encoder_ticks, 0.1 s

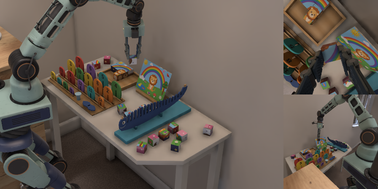R joints 3 37 19 85 -6 57 -58, 587 136 213, 4 13 -99, 96 -29 0, 35. Torso joints 337. Base. Camera -292 -1671 1312, 38 74 -55, 89 -45 1
2079,2465,2268,3011,1985,2694,1390,35,337,0,0,2048

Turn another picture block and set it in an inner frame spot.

2029,2590,2305,2928,1929,2679,1263,25,337,0,0,2048
